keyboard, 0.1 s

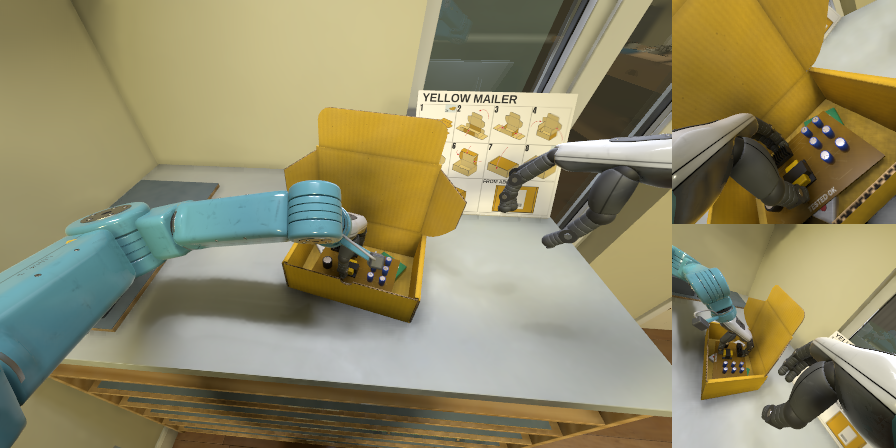R 249 218 243, -25 97 3, -44 -14 89, 48, tips 15 15 124, 21 78 125, 4 78 125. L 29 400 330, 1 100 0, -38 0 -92, 59, tips 15 -9 125, 21 -83 126, 4 -83 125. Base. Head 14 43. Camera 1314, 0 68 73, 100 0 0

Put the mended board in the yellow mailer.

L> x4 thumb -1 15 1 index 0 -11 1 middle 0 -6 1
